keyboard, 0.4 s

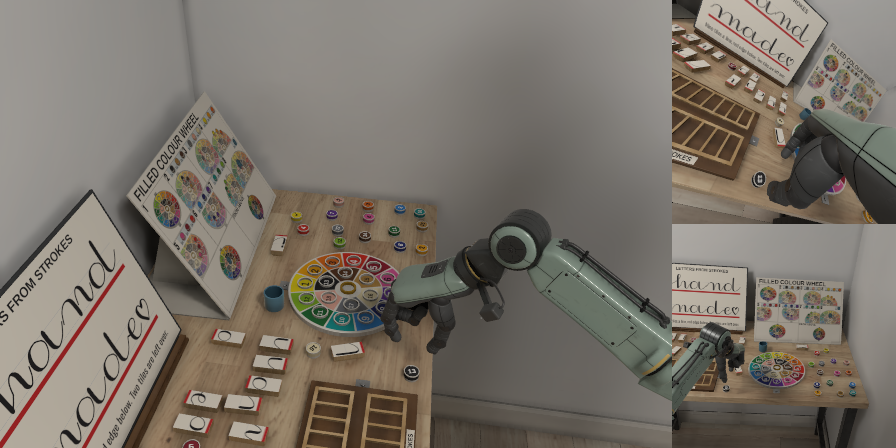R 142 731 691, -1 100 0, -93 -1 38, 26, tips 19 24 149, 20 85 150, 8 52 89, -13 48 80. Base. Camera 815, 1 59 81, 100 -2 0

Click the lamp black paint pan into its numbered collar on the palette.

> d1 f16 w1 x7 thumb 0 1 0 index 1 -4 0 middle -1 0 0 ring 0 1 0
